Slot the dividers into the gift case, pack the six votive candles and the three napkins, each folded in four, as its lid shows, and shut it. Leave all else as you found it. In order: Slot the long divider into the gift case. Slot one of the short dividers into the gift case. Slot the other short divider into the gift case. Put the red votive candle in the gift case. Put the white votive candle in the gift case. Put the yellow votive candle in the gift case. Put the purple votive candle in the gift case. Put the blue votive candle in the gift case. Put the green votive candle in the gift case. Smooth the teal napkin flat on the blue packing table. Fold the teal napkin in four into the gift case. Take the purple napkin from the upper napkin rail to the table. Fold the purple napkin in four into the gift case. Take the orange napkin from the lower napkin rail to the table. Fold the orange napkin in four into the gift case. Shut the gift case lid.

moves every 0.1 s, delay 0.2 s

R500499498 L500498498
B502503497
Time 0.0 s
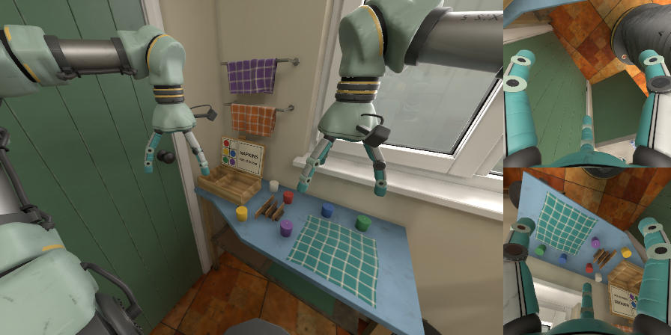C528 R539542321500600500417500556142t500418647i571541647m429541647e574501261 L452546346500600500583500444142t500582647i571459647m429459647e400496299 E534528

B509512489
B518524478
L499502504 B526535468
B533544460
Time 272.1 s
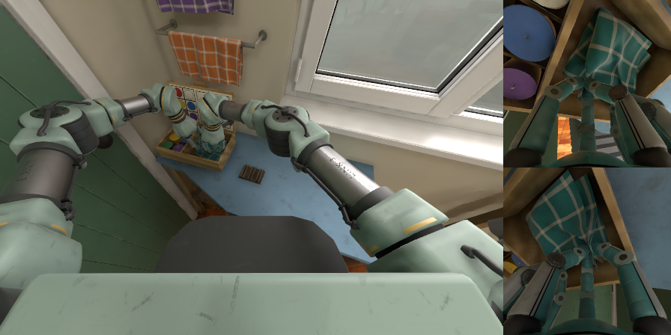C555 R455633371483597514520518404000t500495648i510507648m494503648e517559316 L438633376523597501572482567000t500503647i508492650m492497648e399556312 E500554

hold
R502498497
hold
hold
R503498497
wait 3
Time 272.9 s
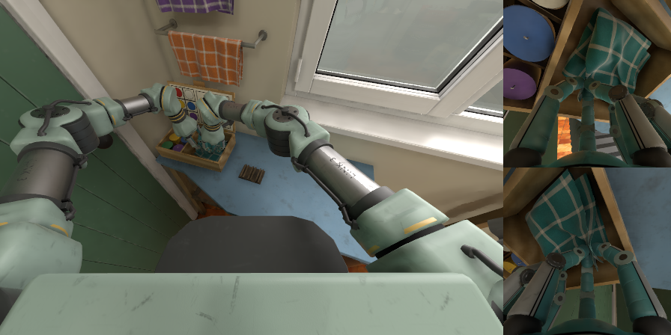C555 R455633371483597514520518404000t500495648i510507648m494503648e518559316 L438633376523597501572482567000t500503647i507492650m492497648e399556312 E500554

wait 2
Rt500520488i475484483m523487483 Li474519480
Rt500513492i481488488m516491488 Lt500489493i481515486m517508488
Rt500502496i492494495m505497495 Lt500500497i493508493m506502495
Rt500495498i499498498m497501498 Lt500507499i501503496m500498498
Rt500495499m497502499 Lt500507500i502503497m499497499
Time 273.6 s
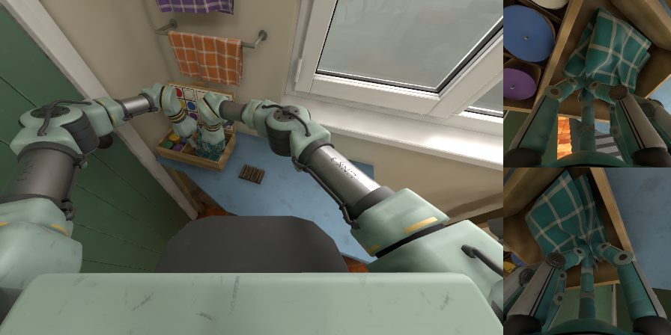C555 R455633371483597514520518404000t500495648i510507649m494503648e518559316 L438633376523597501572482567000t500504647i508492650m492497648e399556312 E500554

Rt500496499i499499498m498503499 Lt500506501i501502497
Rt500495500i501501499m497504500 Lt500506501i503500498m497496500
Ri502501499m497504499 Lt500503500m497496499
Rt500496501i504502500m495504500 Lt500504500i504498500m496496500
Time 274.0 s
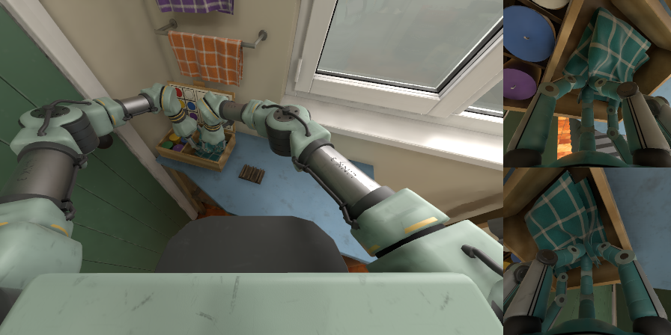C555 R455633371483597514520518404006t500489646i510506647m490505646e518559316 L438633376523597502572482567007t500512647i510494646m490495647e399556312 E500554

R502497498t500498500m497501500 Lt500502500m497498500
Rt500496500i504503500m496501500 Lt500504500i504497501m496499501
Ri503502500m498501500 L501498499
hold
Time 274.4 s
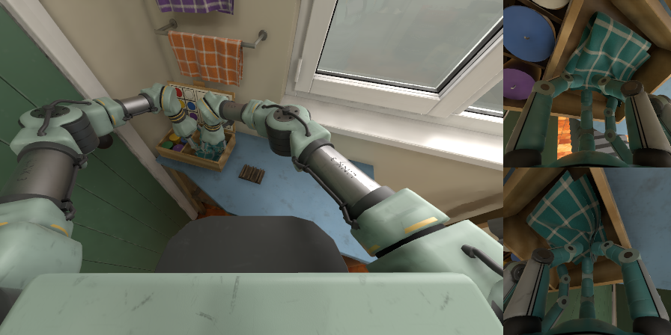C555 R455633371483597514520518404016t500484647i514508646m486508646e518559316 L438633376523597502572482567017t500516647i514492646m486491646e399556312 E500554

hold
Rt500498500i502501500m498501500 Lt500502500i501499500m498499500
Li501499500
Rt500498500i502501500 Li502499500m498499500
L501497498t500501500
R502496498t500497500i503501500m498501500 L501496498t500503500i503499500m498498500
R503492496501500501500t500498500 L499492498i502499500
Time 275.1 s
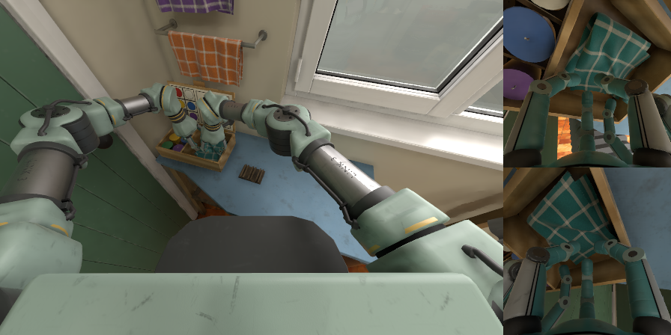C555 R455633371483597514520518404024t500480647i517510646m483510646e518559316 L438633376523597502572482567024t500520647i517490647m483490647e399556312 E500554

R504488494501500503500t500496500i503502500m496502500 L497488497501500499500t500504500i503498500m497498500
R505483492502500504500 L495483496501500498500
R505480491503500505500t500496500i503502500m496502500 L495479495501500497500t500503500i503498500m496498500
R507476490504500505500t500498500 L494475494501500497500
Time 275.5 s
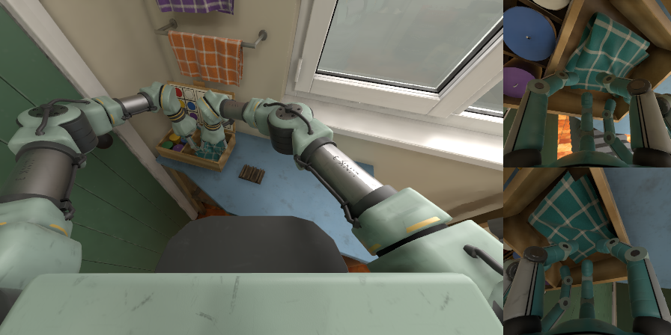C555 R456631370482597515520519404031t500476647i520511646m480512646e522557318 L437631376523597502572482567031t500524647i520489647m480488647e397554311 E500554

R508471488505500506500t500497500i504502500m497502500 L492472493502500497500t500503500i503498500m497498500
R511465485507500507500 L491465492504499498500m498499500
R514459483509500509500t500497500i503502500m497502500 L489459490507499498500t500503500i503498500m497498500
R516455481510500510500 L489455489508499498500
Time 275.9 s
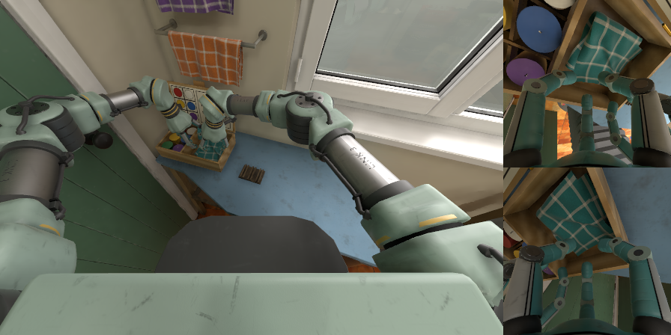C555 R457624368476595519519524405038t500473647i523513646m477514646e533551322 L435624375526596503571478567038t500527647i523487647m477486647e392550308 E500554

R516455480511500511500 L489454489508499497500t500502500
R513460482509500509500 L491460491507499497500e480482483
R510469486507500507500 L493469493505499498500
R507481492504500504500 L496480495
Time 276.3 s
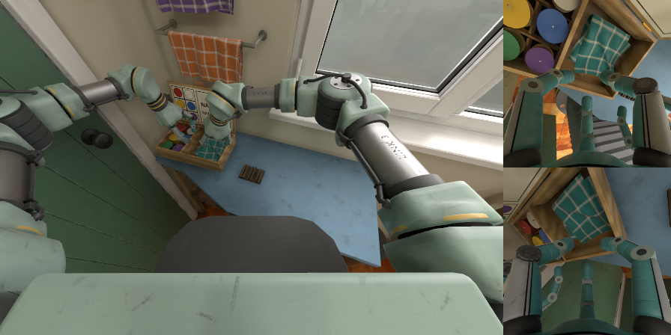C555 R461612364468591528516535408043t500470647i526515646m474515646e545545324 L432613373528595511570472566043t500529647i525485647m474485647e385545303 E500554

hold
R502496498 L500495498501500500500
hold
hold
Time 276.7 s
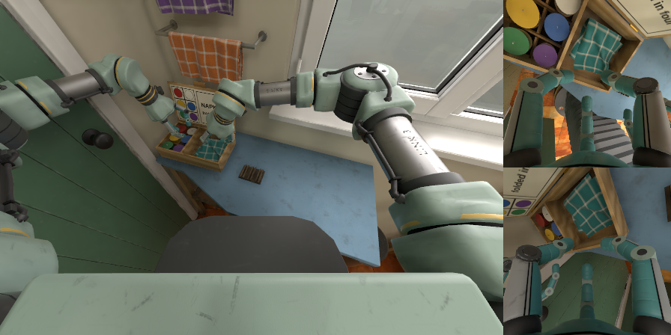C555 R463605361463586534514541410044t500470647i526515646m474515646e553541324 L429605372530594515569468565044t500530647i526485647m474485647e381542300 E500554

R501498498
hold
hold
R501499500 L501499499
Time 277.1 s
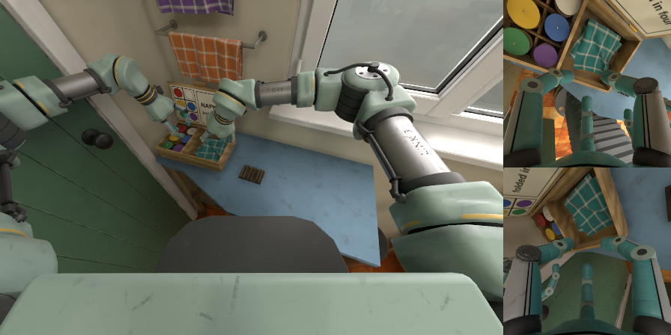C555 R463605361463586534514541410044t500470647i526515646m474515646e553541324 L429605371530594516569468565044t500530647i526485647m474485647e380542299 E500554

hold
hold
R500499499
hold
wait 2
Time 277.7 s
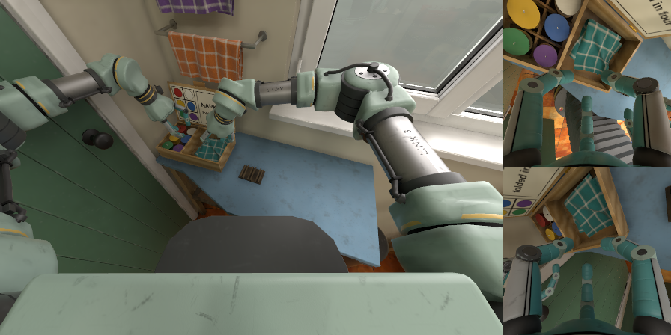C555 R463605361463586534514541410044t500470647i526515646m474515646e552541324 L429605371530594516569468565044t500530647i526485647m474485647e380542299 E500554

E502497
E510479
E524448
E540415
E550392
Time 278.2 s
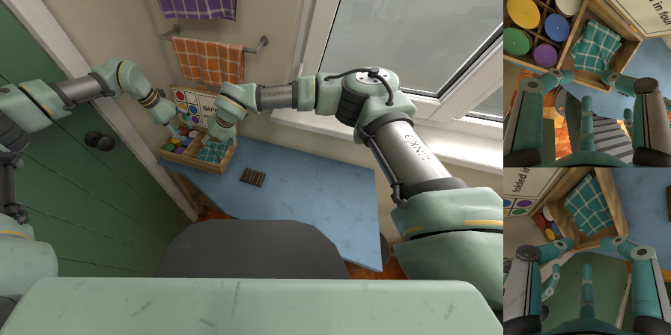C551 R467607361464586535511541410044t500470647i526515646m474515646e555543321 L434607372530594515571468563044t500530647i526485647m474485647e383543302 E502551

E552389
E543408
E528441
hold
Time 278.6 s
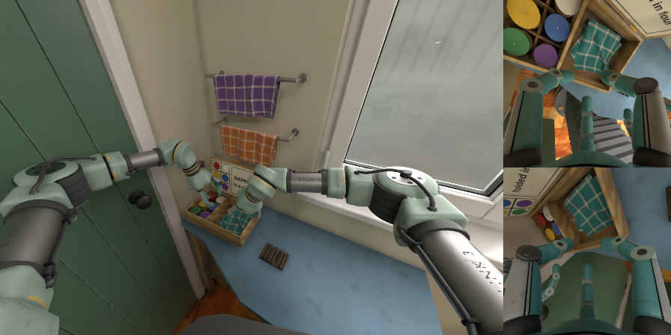C529 R491616359471586541495541409044t500470647i526515646m474515646e571552304 L461616376532594509581468549044t500530647i526485647m474485647e398553315 E512529

hold
hold
hold
hold
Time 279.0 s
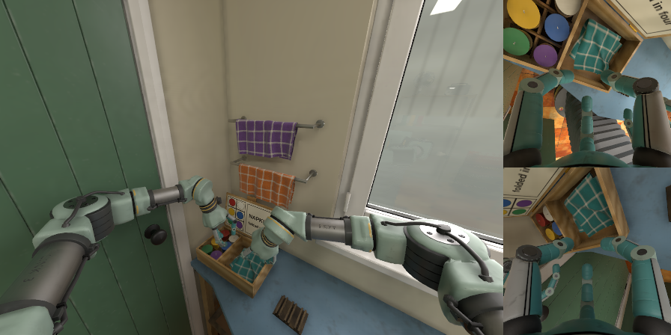C521 R501620358474586543488541410044t500470647i526515646m474515646e576556297 L472620377533594507584468543044t500530647i526485647m474485647e404557321 E516520

hold
R501494498501502500500t500499500i501501500m499500500 L501493499501501500500t500501500i501499500m499500500
R502488498501504501500t500498500i502501500m498501500 L501487499503502500500t500502500i502499500m498499500
R502477498502508501500 L501477500505503500500
R503467498503512502500t500498500i502501500e497477499 L500467500508504500500t500502500i502499500
R502456498504517502500e495469498 L500456501511505499500
R503448498505520502500t500498500i502501500m498501500 L500447502513506499500t500502500i502499500m498499500
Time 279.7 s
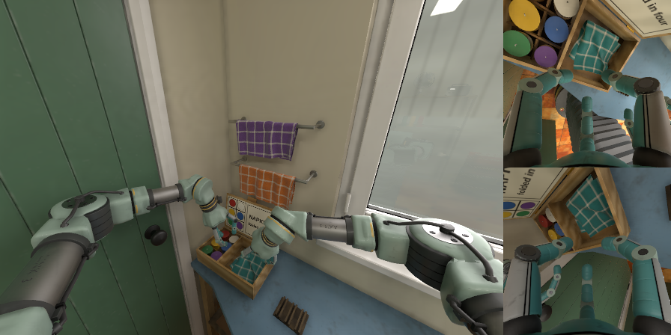C521 R501618358475586545485542411047t500469647i527516646m473516646e577555297 L472618377533594508585467541047t500532647i527484647m473484647e404556321 E516520

R503442498506522502500 L501442502515507499500t500501500
R504439498506523502500t500498500 L501439503515507499500t500502500i502499500
R504439498506523503500 L501439503515508499500t500501500
R504439498506524503500t500498500i502501500m498501500 L501438503515508499500t500502500m498499500
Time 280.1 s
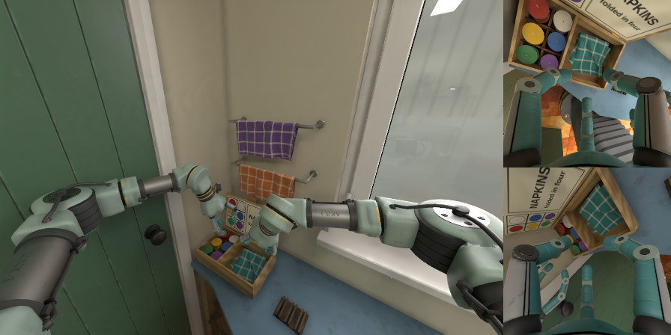C520 R502603358483583553467546417051t500467647i529517646m471517646e575544296 L472603379535592518587461532051t500534647i529483647m471483647e401549319 E516520

R504439498506524503500 L500439503516507499500t500501500
R503439499506524502500 L501439503516507499500t500501500i501499500
R504438499506523502500 L501439503516507499500
R504439499506523503500 L501439504516507499500
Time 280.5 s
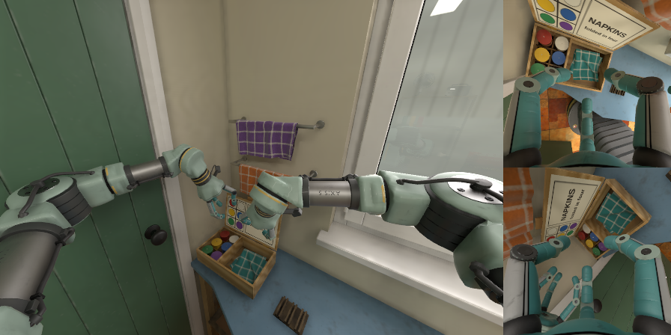C520 R504585358495579561446549431055t500465647i531518647m469518646e571531294 L472585381538588530588456518054t500535647i530483647m469482647e398542316 E516520

R506439500508522503500 L501439505516507498500
R507441502509521504500 L502440507516506498500
R508442504512520503500 L503442509516505498500
R510443506513519504500 L504443511517504498500e505484497
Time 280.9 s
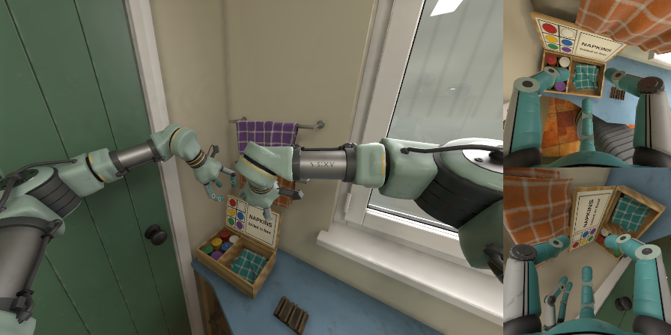C520 R505564359510574566429552453056t500464647i531518647m469518646e563516289 L472564383542580543588453501056t500536647i531482647m469482647e396535313 E516520

R511444507515519504500 L504444513517503498500e506484497
R513445508516518504500 L504444514518503497500e506485498
R512445508516518504500 L505444514518503497500
R512445509516518503500 L504444514518502497500
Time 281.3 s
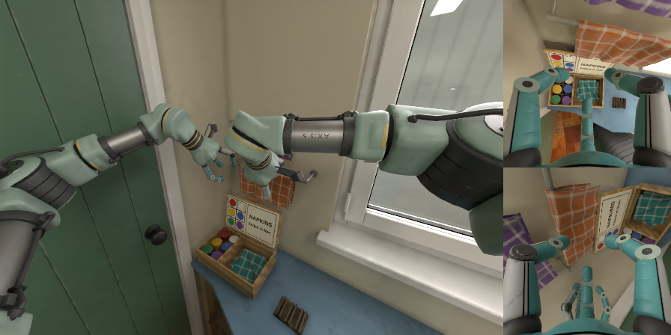C520 R509546361521565573419553476056t500464647i531518647m469518646e558507284 L473546387546571554587452489056t500536647i531482647m469482647e398530312 E516520

R512445509517518503500 L504445514518502497500
R512445509517518503500 L504445515518502497500
R513445510516517503500 L506446516517503497500
R513446511514515503500 L507446516515502497500
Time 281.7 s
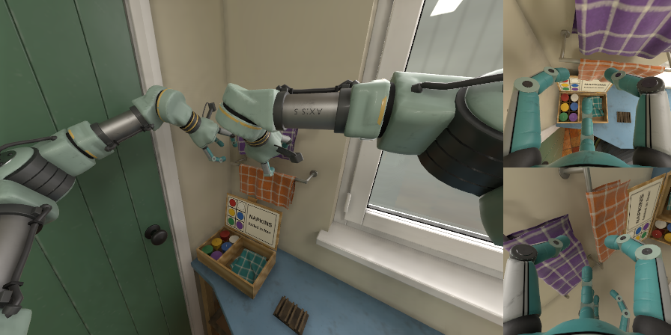C520 R512529365534554577415552501056t500464647i531518647m469518646e551501280 L474529393550558565585452478056t500536647i531482647m469482647e400526311 E516520

R514450512512512503500 L509450516512502498500
R513457511509509502500 L509456515510501498500
R512466510506506502500 L509466512
R509476507 L508475509
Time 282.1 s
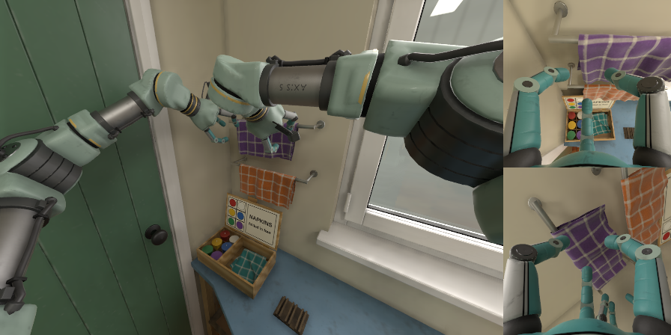C520 R516515368544544578415548520056t500464647i531518647m469518646e545499278 L476515398553547571583453469056t500536647i531482647m469482647e404523312 E516520

R506485504 L505484504502500500500
L503491501
hold
hold
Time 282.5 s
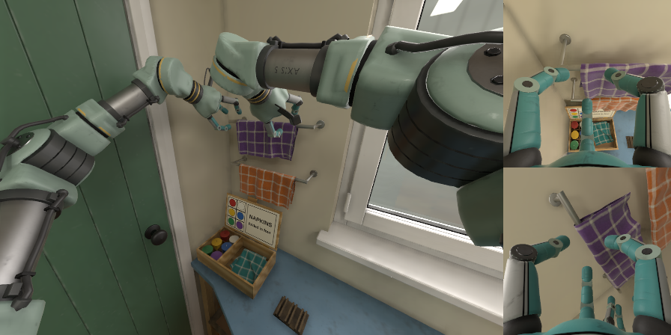C520 R519506372547541578415546527056t500464647i531518647m469518646e540499277 L478506402554543573582455466056t500536647i531482647m469482647e410519313 E516520

hold
hold
R503500500 L504500500
R505501503501501500500 L507501502
R507503507 L511503504
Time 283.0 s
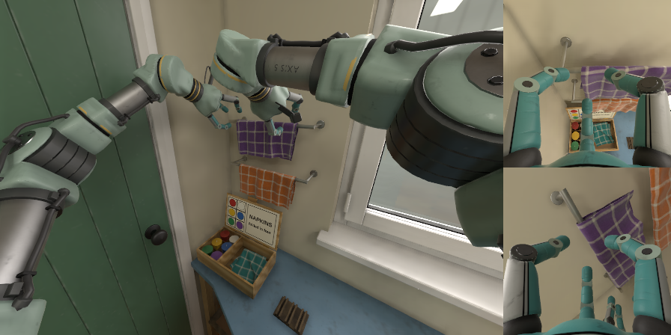C520 R519505372547541578415546527056t500464647i531518647m469518646e540499277 L478505402554542573582455466056t500536647i531482647m469482647e410519314 E516520

R509505511500502500500 L515504506
R511506513500502500500 L517505508
R512506513500503500500 L518506509t500499500i499501500m502501500
R511506513t500504499i495497499m505497499 L517506509t500495499i494504498m506504498
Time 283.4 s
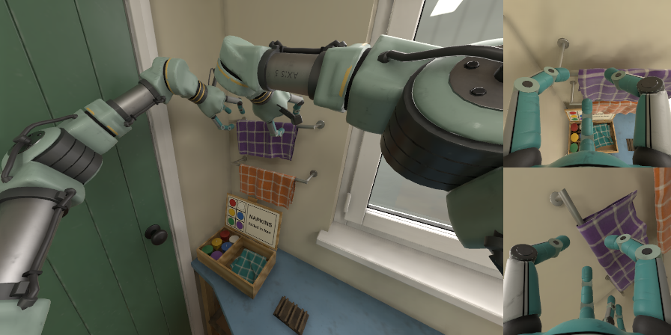C520 R521507375548541577416546529056t500464647i531518647m469518646e539501279 L482507404554542573582455466056t500536647i531482647m469482647e413520315 E516520

R511506512t500503500i497498500m503499500 L516506509t500497500i497502500m503502500
R510506512t500503499i496498499m504498499 L513506509t500495499i494504498m506504498
R510506511t500508498i490494497m509495497 L512507510t500499501i499500501m501500501
R510507511t500501500i498499500m502499500 L511507510t500496499i495503499m505503499
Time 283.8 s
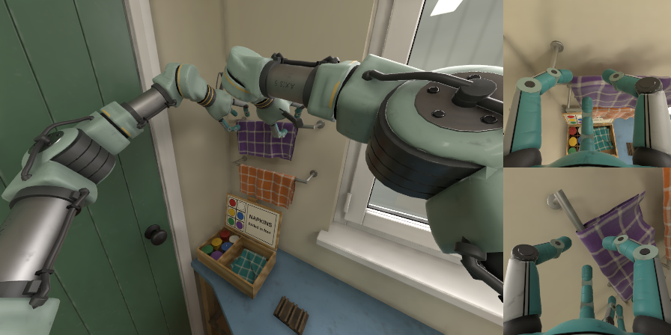C520 R524509380550541576416546530049t500467646i528516646m472516646e538505281 L487509408554542573582455466046t500532646i527484646m473485646e417520317 E516520

R510506510t500506499i492495498m507496498 L510506510t500500501i501499501m499499501
R508506508t500497502i504502502m496502502 L509505508t500501500
R507504506 L507504506
hold
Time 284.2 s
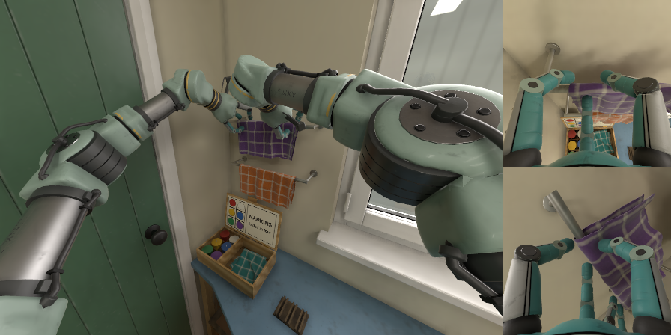C520 R527511383550541576416546530036t500472645i521512645m478513644e538507283 L489511411554542573582455466042t500530647i525485646m475486646e420521319 E516520

Rt500499500m498501501
hold
hold
hold
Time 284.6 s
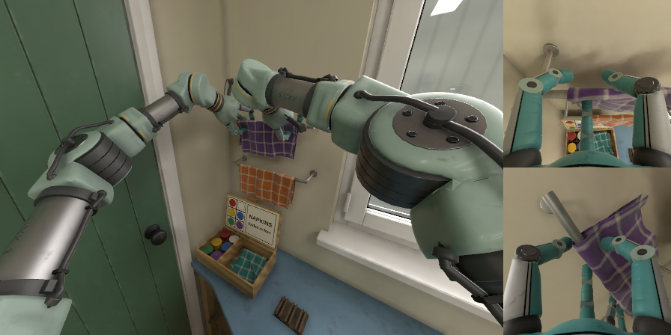C521 R528512385550541576416546530046t500469647i526515647m473516647e538508284 L490512413554542573582455466045t500531647i526485647m474485647e422522320 E516520

hold
R502500497
hold
hold
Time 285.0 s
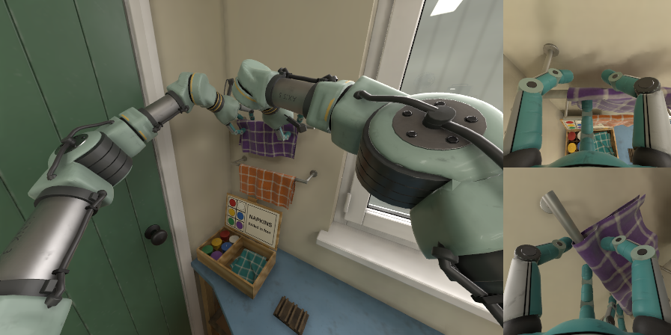C520 R528512385550541576416546530046t500469647i526515647m473516647e538508284 L491512413554542573582455466045t500531647i526485647m474485647e423522320 E516520

hold
hold
Rt500505500i496498500m505497500 Lt500495500i496503500m505503500
hold
Rt500505500i496498500m505497500 Lt500495500i496503500m505503500
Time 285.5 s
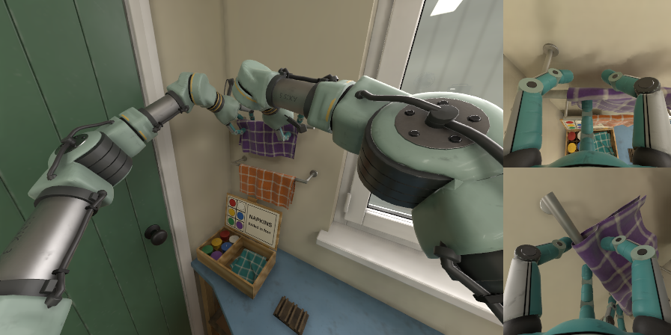C520 R528512385550541576416546530044t500470647i526515647m474515647e538508284 L491512413554542573582455466043t500530647i526485647m475485647e423522320 E516520

Rt500505500i496497500m505497500 Lt500495500i496502500m505503500
Rt500505500i496497500m505497500 Lt500495500i496502500m505503500
Rt500505500i495497500m505497500 Lt500495500i496502500m505503500
Rt500505500i495498500m505497500 Lt500495500i496502500m505503500
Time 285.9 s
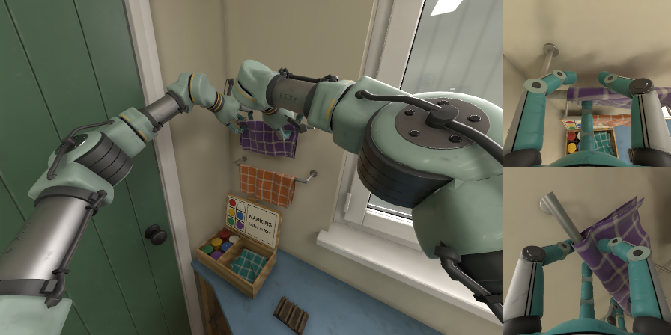C520 R528512385550541576416546530030t500477647i521512647m480511647e538508284 L490512413554542573582455466030t500523647i521488647m481489647e422522320 E516520

Rt500505500i495498500m505497500 Lt500495500i496502500m505503500
Rt500505500i495497500m505497500 Lt500495500i496503500m505503500
Rt500505500i495497500m505497500 Lt500495500i496503500m505503499
Rt500505500i495497500m505497500 Lt500495500i495503500m505503499
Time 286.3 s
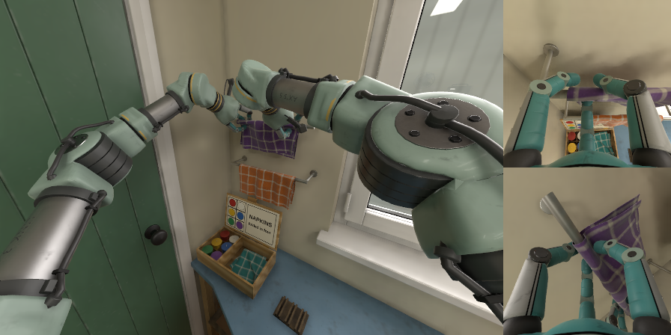C520 R528512385550541576416546530019t500483647i516509647m485509647e538508284 L490512413554542573582455466019t500518647i517490647m486492647e422522320 E516520

Rt500505500i495497500m505497500 Lt500495500i495502500m505503500
Rt500505500i495497500m505497500 Lt500495500i495502500
Rt500506499i494497499m506497499 Lt500495500i495503500m505503500
Rt500506499i494496499m506497499 Lt500494500i495503500m506504499
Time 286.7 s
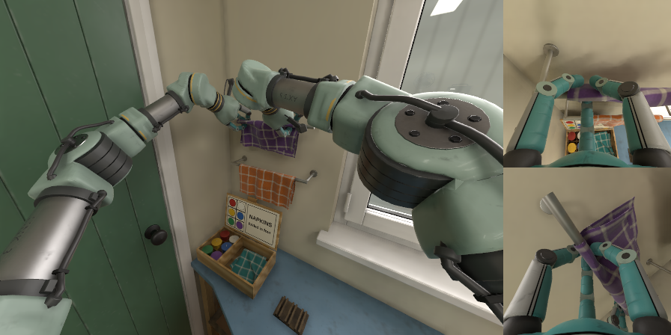C520 R528512385550541576416546530007t500489647i511506648m491505647e538508284 L490512413554542573582455466007t500512647i511494647m491495648e422522320 E516520

Ri493496498m506497499 L501499497t500494499i495503499m507504498
Rt500501499i497498498m507497499 Lt500498499i494504499m503502498
Rt500504498i493496496m505498497 Li493504499
Rt500508496i489493494m509496494 Li492504498
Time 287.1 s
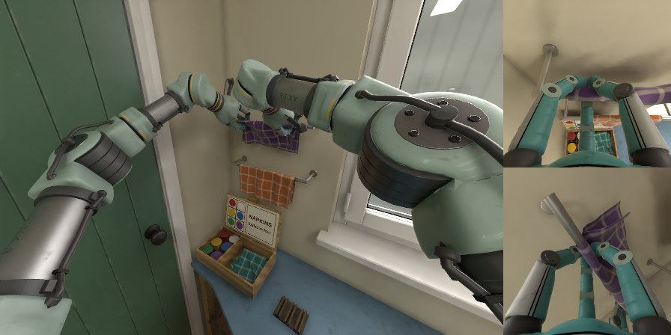C520 R528512385550541576416546530003t500490648i510506649m493503649e538508284 L490512412554542573582455466004t500510648i509495648m491495649e422522320 E516520

Rt500510496i486492493m511495493 Lt500495498i495502497m506503497
Lt500492496i491504494m510506495
Lt500489495i488506492m513507493
hold
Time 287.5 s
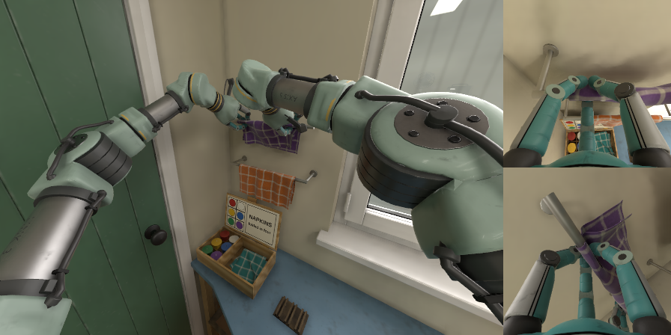C520 R528512385550541576416546530001t500491648i510505648m495500647e538508284 L490512412554542573582455466003t500510648i507496648m491495648e422522320 E516520

hold
hold
hold
hold
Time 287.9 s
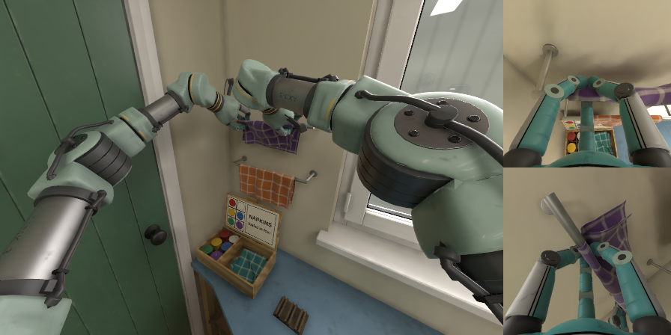C520 R528512385550541576416546530001t500491648i510506648m495501647e538508284 L491512412554542573582455466002t500510648i507496648m492495648e422522320 E516520

hold
hold
L500499497
R499499496i487493493 Lt500491496
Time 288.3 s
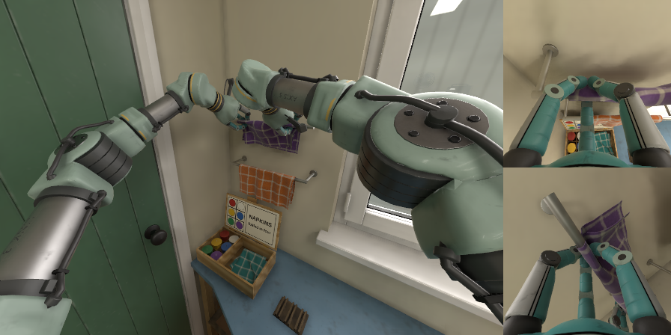C520 R528512385550541576416546530001t500491648i510506648m495501647e538508284 L491512412554542573582455466002t500510648i507496648m492495648e422522320 E516520

R499499495 L499498496
Rm510497495 Li489506494m512507494
R498498494i488493494 L498498495
L498497494m511507494
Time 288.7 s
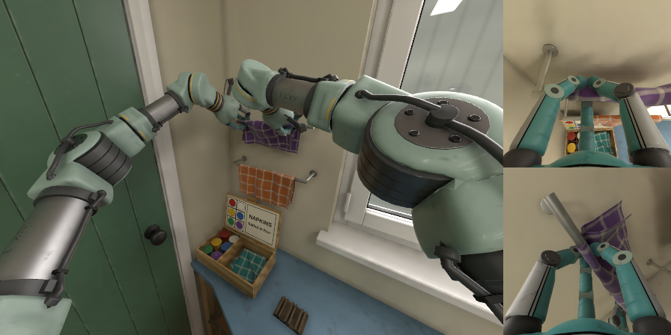C521 R528512385550541576416546530001t500491648i510506648m495501647e538508284 L490512412554542573582455466002t500510648i507496648m491495648e422522319 E516520

R497498493m509497495 L498497494
R497497493 Lt500491496
R497497492 L497496493
Rt500509496
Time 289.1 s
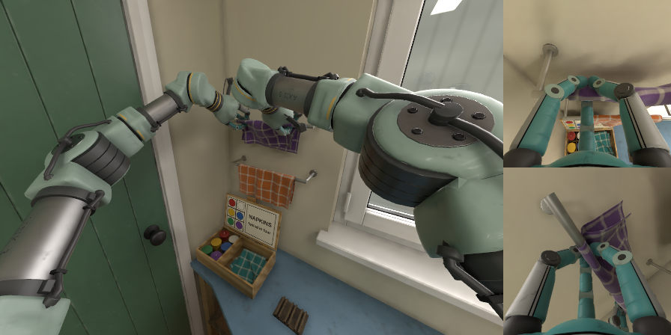C521 R528512384550541576416546530001t500491648i510506649m495500647e538508283 L490512412554542573582455466002t500510648i507496648m491495648e421522318 E516520

R496496491 L497496492
L496495492
hold
hold
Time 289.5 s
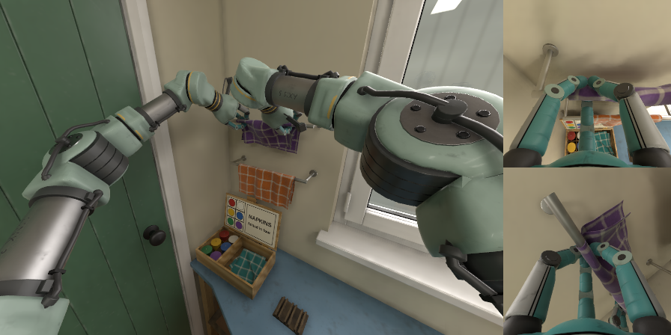C521 R527512383550541576416546530002t500491648i510506649m495500647e538507282 L490512411554542573582455466003t500510648i507496648m491495648e420521318 E516520

hold
R497497492t500508496 L497496492t500492496i490505494m511506494
Rt500505497i492495495m505500497 L497496493t500494497i494503496m507504496
Rt500499498i498499497m498504499 Lt500500498i501499497m501500497
Rt500497499i501500498m495506500 Lt500503499i503498498m498499498
Rt500498499i500500498m495506500 Li504497499
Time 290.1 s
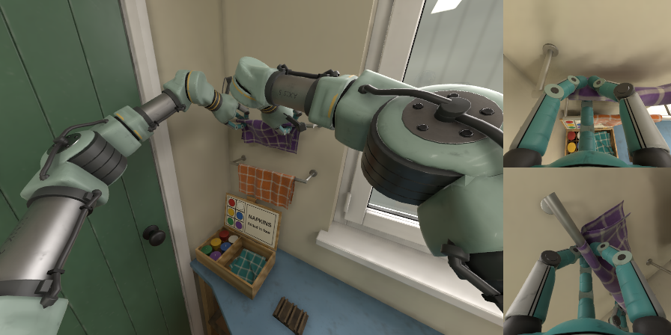C521 R527512383550541576416546530004t500489648i511506649m493501647e538507282 L489512411554542573582455466004t500510648i508497647m491494648e420521317 E516520

Rt500499499i499499497m497505500 Lt500501499i503497500m500500498
R500499496i496498496m499505499 Li500497499
Rt500500498i497498496m498506499 Lt500499498i501497499m502501497
R500499496i496498496 Lt500499498i500497499
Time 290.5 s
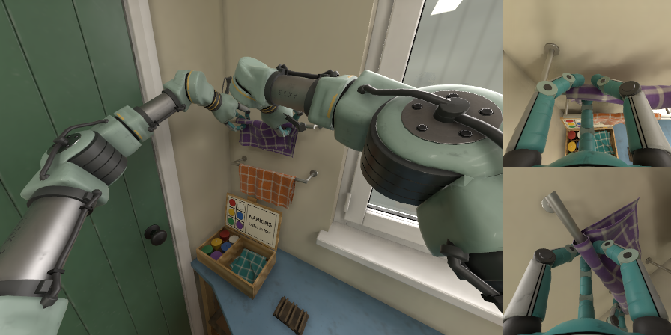C521 R527511383550541577416546530015t500485647i515508648m487505647e538507283 L489511411554542573582455466015t500515648i513494647m486492648e420521318 E516520

Rt500498499i497499497m498505500 Lt500500498i501497499m502501497
R499498495m499504500 L499498495i501497500
R500497494t500498500i498499498m499504500 Lt500501499i502497500m501500498
R500497494 L499497495t500501499
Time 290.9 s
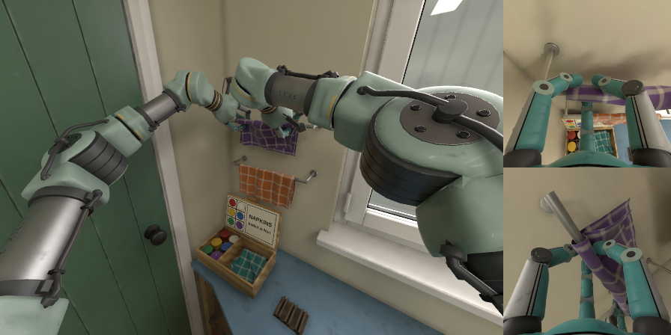C521 R527512383550541576416546530019t500483646i515509646m484509646e538507283 L489512411554542573582455466017t500516646i514492646m485492646e420521318 E516520

R500497494t500502499i497498499m503499499 Lm500500499
Rt500506498i493496498m508496497 Lt500496499i495503498m504503499
Rt500509496i489494495m512493494 Lt500492498i491506496m508505497
Rm511495495 L500498497t500491497i489507495m510506496
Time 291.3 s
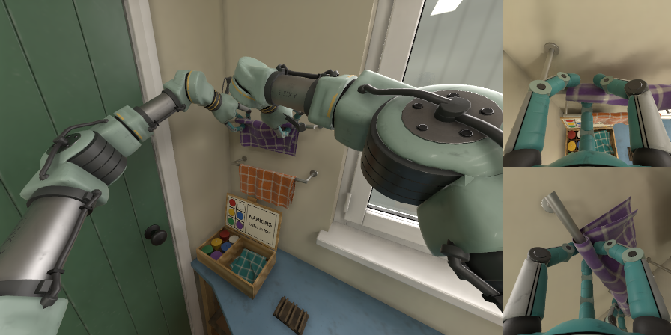C521 R527511383550541577416546530021t500482646i516509646m483509646e538507283 L489511411554542573582455466021t500518646i516490646m484491645e420521319 E516520

hold
Rt500506498i490493495m507499498
R500498496m506500498 L499499496i495500498
Ri491494496m505501499 Lt500495498i497499499m509505496
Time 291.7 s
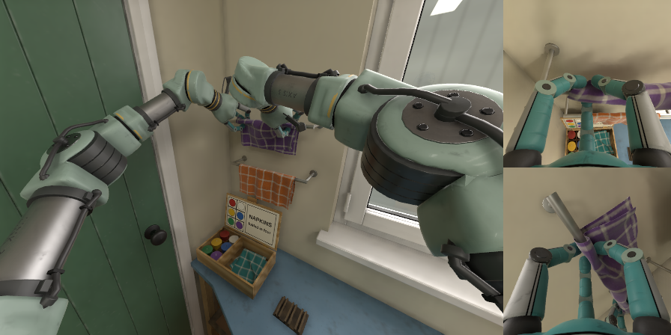C521 R527511383550541577416546530015t500484646i515510646m488503644e538507283 L489511411554542573582455466014t500516646i510497643m484491646e420521319 E516520

R500498496t500505498i492494496m504502499 L499498496i498498500m508505497
Rt500504499i493495497m502502500 Lt500496499m507504497
Rt500503499i495496498m501503501 Li498498500m506504497
Rt500502499i496497498m500504501 Lt500497499i499497501m505504498
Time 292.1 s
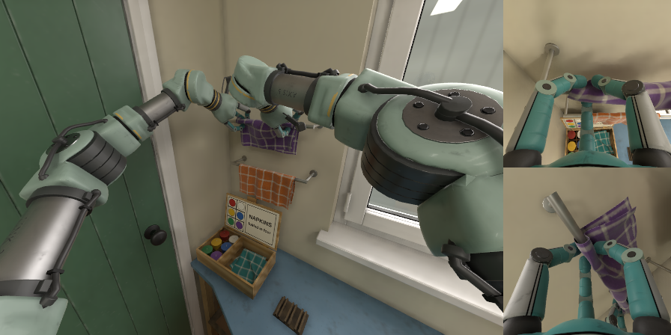C521 R527511383550541576416546530015t500484646i516510647m488503644e538507283 L489511410554542573582455466014t500516646i511497644m484490647e420521318 E516520

R500499496t500502499i496497498 L499499496t500498499i500497501m505503498
Ri496497499m500503501 Li501497501m504503498
Rt500501500i497497499 Lt500499500m504502499
Ri497498499m500502501 Li500498501m503502499
